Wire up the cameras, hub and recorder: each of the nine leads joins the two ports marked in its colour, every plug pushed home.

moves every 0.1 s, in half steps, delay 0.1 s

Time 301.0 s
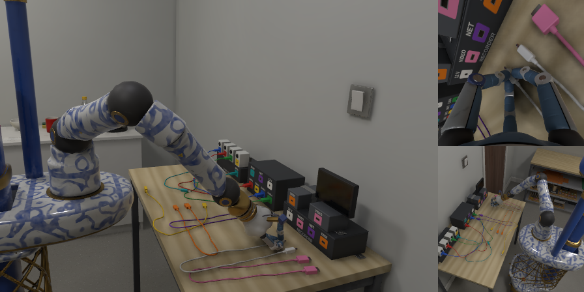C516 R549635483564570531437571469007t500490644i512503645m488503645e455533442

R498478499m519494489
R500464500t500507496i481493489
R499464502
R500470500i480494488
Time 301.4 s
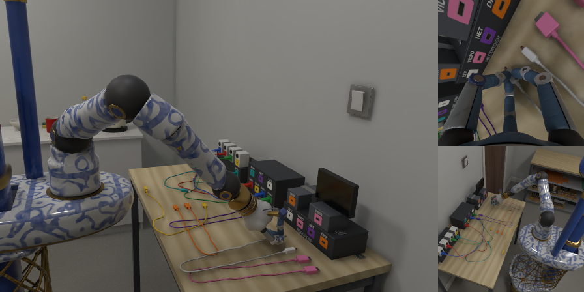C516 R549629483564570531437571469006t500492643i512503645m488503645e453529443

R500482500
hold
Rm520494488
Rt500506497
R500498500m520495489
R498492508
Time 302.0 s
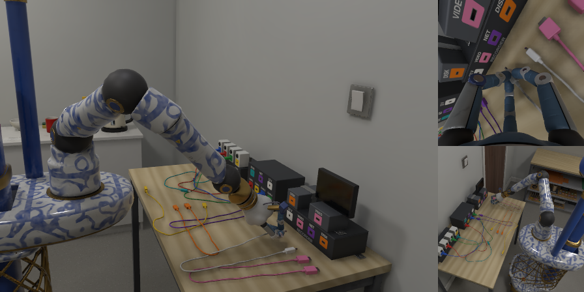C516 R549626483564571531437571469006t500492643i511503645m488503645e452526443

R493486521502502496500i479494488
R488480545504504493500m520495488
R481478567505504491500m521495488
R482490578503504490500
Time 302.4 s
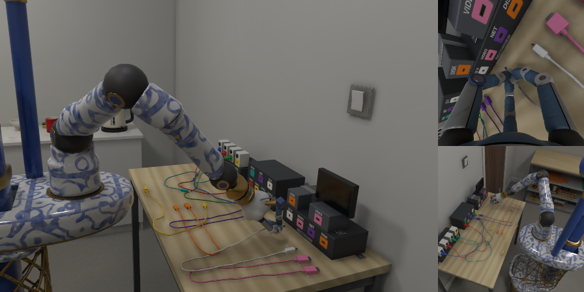C516 R547624488566568531438573471006t500492643i511503645m488503645e452523446

R488506579503506490500t500505497
R502520564503504495500i479494487
R519526546502502496500
R530524529i478495487
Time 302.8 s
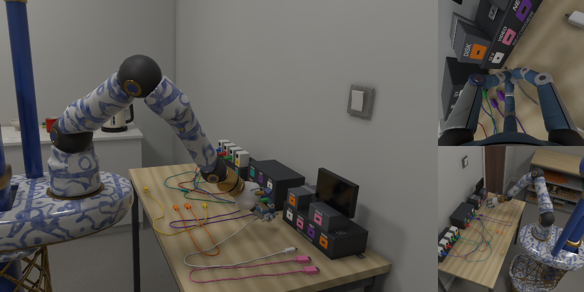C516 R545624504571564531442577475006t500492643i511504645m488503645e458520457

R531518518
R524510510
R515504506t500504498
Rm522495487
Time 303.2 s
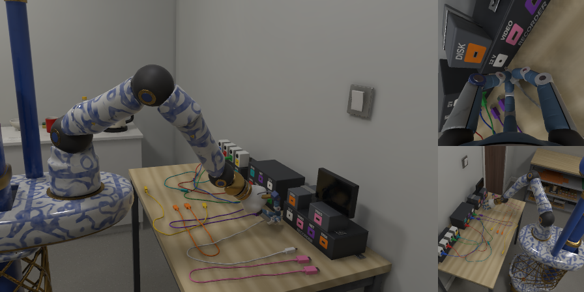C516 R551628509571563531442578475005t500492643i511504645m488503645e464525460

R502500501
Rm522496487
Ri478495487
hold
